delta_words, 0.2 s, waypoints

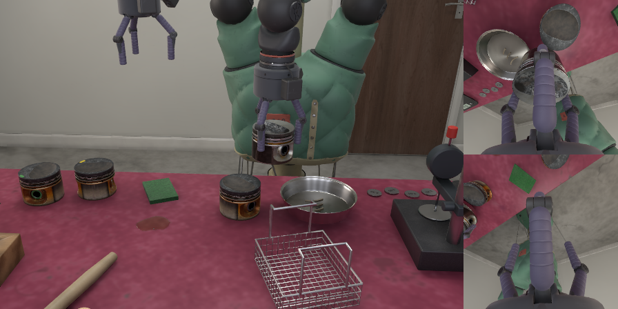R -182 203 937, 0 100 0, -100 0 5, 102. L 82 334 819, -1 100 0, -100 -1 5, 81. Camera 475, 0 41 91, 100 0 0

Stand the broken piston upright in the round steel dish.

R right 0 tipaway 0 open 1 L right 64 down 5 near 25 tipaway 0 close 39
